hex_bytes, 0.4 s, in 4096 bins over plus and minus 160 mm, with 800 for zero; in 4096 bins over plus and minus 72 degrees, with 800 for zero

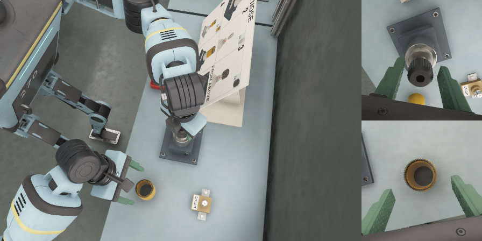R -124 722 111, 41 91 -9, -24 1 -97, 80. L 7 674 254, 0 100 0, 72 0 -69, 47. Camera 810, 0 92 38, 100 0 0

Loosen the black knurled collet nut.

8008008008008008004677F97FC7FA7FD800D43931
